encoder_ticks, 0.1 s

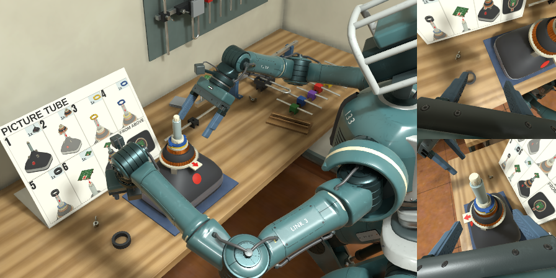R joints 76 10 -57 89 -109 74 4, 514 114 979, 28 65 -70, 92 -39 1, 99. L joints 79 65 -61 83 -83 84 -31, 543 373 938, 32 -35 -88, -75 -66 -1, 69. Torso joints 272. Base. Camera -1 1006 1759, 36 -69 -63, -89 -46 -1
2915,2162,1394,3064,806,2886,2089,99,2948,2787,1356,2991,1105,3007,1693,69,272,0,0,2048

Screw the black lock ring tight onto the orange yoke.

2843,2199,1425,3081,835,2792,1980,106,2955,2771,1333,2995,1043,3009,1805,69,272,0,0,2048
